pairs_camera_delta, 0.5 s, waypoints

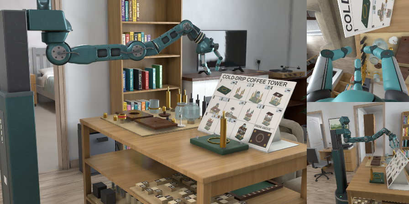R 281 -157 1846, 28 92 29, -96 26 11, 36, tips 0 -26 152, 23 13 152, -23 13 152. Base. Camera 1273, -1 -98 -18

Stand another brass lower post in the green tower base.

position x=-70 y=+28 z=+172 rotation rx=-2.7 ry=-18.2 rz=-3.1 grip=+1 index index_x=+0 index_y=+0 index_z=+0 middle middle_x=+0 middle_y=+0 middle_z=+0
